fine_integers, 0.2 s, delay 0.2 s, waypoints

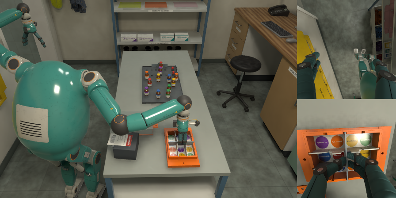R -57 -729 896, -8 -4 -100, -96 -26 9, 0, tips 0 -8 145, 12 7 146, -12 7 146. L 376 355 1126, 0 0 -100, 0 -100 0, 126, tips 0 75 145, 12 -74 147, -12 -74 147. Base. Camera -867 -758 1772, 77 19 -61, 24 -97 0
-5673,-72896,89639,24315,-18615,-590,0,0,-771,14488,1151,740,14636,-1152,723,14641,37566,35478,112571,31403,27,4,12610,0,7512,14545,1151,-7407,14654,-1151,-7407,14654,0,0,0

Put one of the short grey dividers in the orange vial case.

-5689,-72910,88613,24302,-18610,-573,0,0,405,13915,1151,-232,14236,-1151,-249,14240,37555,35476,112566,31402,28,0,12610,0,7512,14545,1151,-7407,14654,-1152,-7407,14654,-32,-8,1
